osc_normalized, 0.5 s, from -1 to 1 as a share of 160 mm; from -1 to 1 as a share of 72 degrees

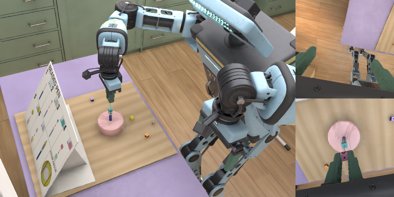R 522 -159 185, 0 0 -100, 0 -100 0, 13. L 441 351 457, 0 0 -100, 0 -100 0, 110. Base. Camera 839 694 1109, -35 -61 -71, -90 44 6

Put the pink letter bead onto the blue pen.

[-0.001, -0.002, -0.036, 0.000, 0.000, 0.000, 1.00, 0.000, 0.000, 0.000, 0.000, 0.000, 0.000, -1.00, 0.000, 0.000, 0.000]
